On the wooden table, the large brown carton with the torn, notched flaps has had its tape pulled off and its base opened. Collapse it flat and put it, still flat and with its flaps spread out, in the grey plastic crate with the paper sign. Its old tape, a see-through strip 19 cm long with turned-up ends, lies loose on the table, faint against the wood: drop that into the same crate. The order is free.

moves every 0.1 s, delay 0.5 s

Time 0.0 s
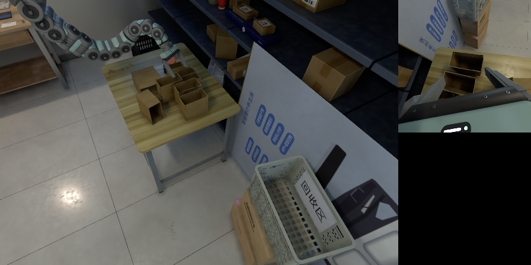C553 R473740551545585473440506420110e390698564

hold
B500501503
B501503512
B502506525
B503509537
B504511547
B504514556
B505516563
B505517569
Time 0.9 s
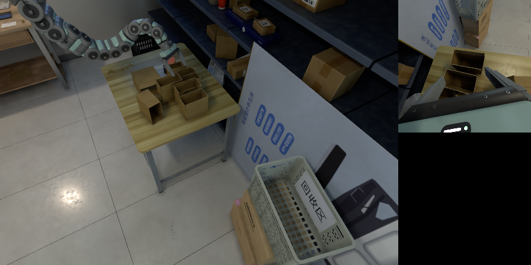C553 R472740556545585474442506418110e389698566

B505518573
B505518575
B505518574
B505517571
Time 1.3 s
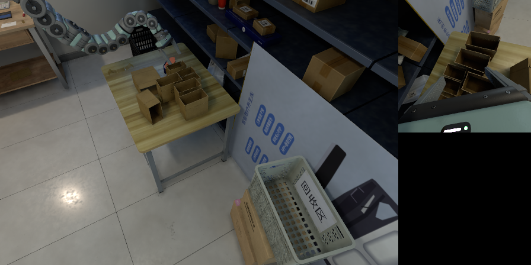C553 R461740590549585481456506410110e379698584

B505516567
B504515561
B504513553
B503510543
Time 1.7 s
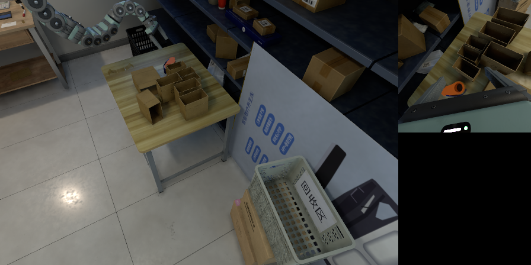C553 R436740634552585493477506403110e358698610

B502508532
B502505520
B501502508
hold
